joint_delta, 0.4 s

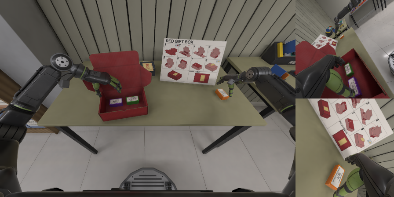R joints 61 57 -56 61 70 -52 -15, 611 -504 846, 4 -20 -98, 98 20 0, 96, tips 15 -12 123, 21 106 124, 4 106 125, -13 107 122, -27 102 104. L joints 54 49 -39 95 99 -80 -44, 486 198 935, 4 -13 -99, -20 97 -14, 89, tips 15 5 124, 21 -99 125, 4 -99 125, -13 -99 121, -27 -97 106. Torso joints 366. Base. Head 0 49. Camera 101 -1 1332, 66 0 -75, 0 -100 0

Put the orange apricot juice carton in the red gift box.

R467484499475493541500500t500500500i500499500m500500500r500500500l499503498 L500500500500500500500501t500500500i500500500m500500500r500500500l499498499 B500500500 E501500
